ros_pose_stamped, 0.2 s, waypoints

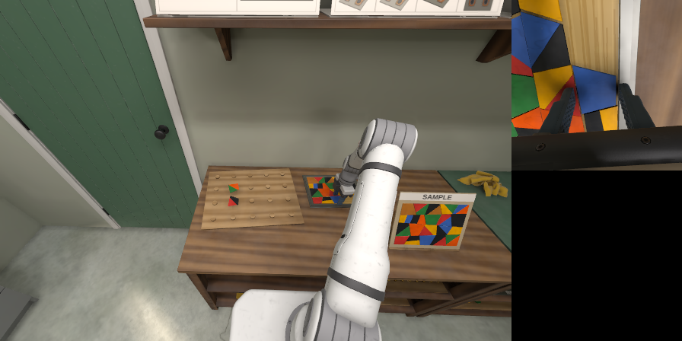R 614 -232 800, 0 0 -100, -100 -8 0, 49. Base. Camera 6 153 1568, 72 2 -70, 3 -100 0
pose: {position: {x: 0.6144, y: -0.2319, z: 0.8002}, orientation: {x: -0.733, y: 0.680, z: -0.001, w: 0.002}}
gripper: {position: 0.0493}
base: {forward: 0.0000, left: 0.0000, turn_left: 0.000}

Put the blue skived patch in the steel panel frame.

pose: {position: {x: 0.6142, y: -0.2318, z: 0.7999}, orientation: {x: -0.733, y: 0.680, z: -0.002, w: 0.002}}
gripper: {position: 0.0583}
base: {forward: 0.0001, left: 0.0000, turn_left: 0.000}
